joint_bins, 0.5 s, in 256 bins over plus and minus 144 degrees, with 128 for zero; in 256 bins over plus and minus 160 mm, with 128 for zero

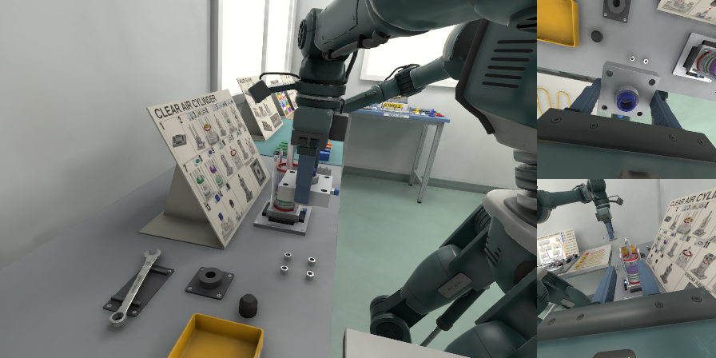R joints 40 70 -67 85 -5 70 -117, 424 -256 967, 12 99 -1, 99 -12 0, 34. L joints 96 46 -100 118 -90 83 69, 395 160 964, 1 0 -100, -5 -100 0, 75. Torso joints 415. Base. Camera 376 608 1143, 16 -92 -37, -98 -20 7

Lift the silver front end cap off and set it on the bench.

128 128 128 128 128 128 128 79 118 137 120 128 115 117 122 150 128 128 128 128
